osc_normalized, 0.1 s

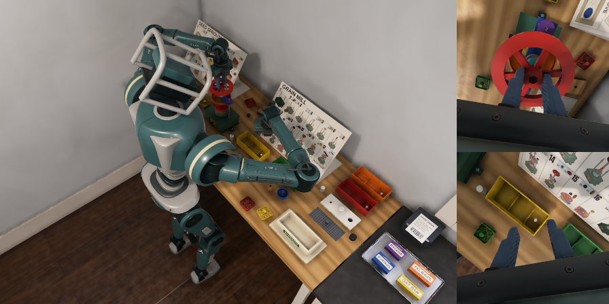R 422 -102 198, 22 27 -94, 78 -62 0, 41. L 427 223 261, 0 0 -100, 100 10 0, 26. Base. Camera -333 -783 1371, 38 47 -79, 78 -63 0

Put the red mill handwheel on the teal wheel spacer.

[0.000, 0.000, 0.000, 0.000, 0.000, 0.000, 0.25, -0.001, 0.001, -0.023, 0.000, 0.000, 0.000, 1.00, 0.000, 0.000, 0.000]
